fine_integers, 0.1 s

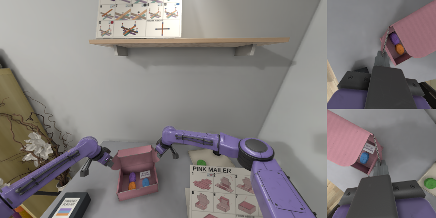R 619 -147 987, 28 20 -94, 56 -83 -2, 2. L 641 141 986, 24 -24 -94, -68 -73 1, 2. Base. Camera 138 -27 1540, 87 -26 -43, -29 -96 0
61926,-14677,98691,-28570,-8623,-4970,188,64096,14051,98620,27596,-10839,4760,186,0,0,0

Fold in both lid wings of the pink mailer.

61323,-13636,98686,-29584,-5895,-5056,0,63941,13095,98609,28516,-8869,4852,0,-3,0,0
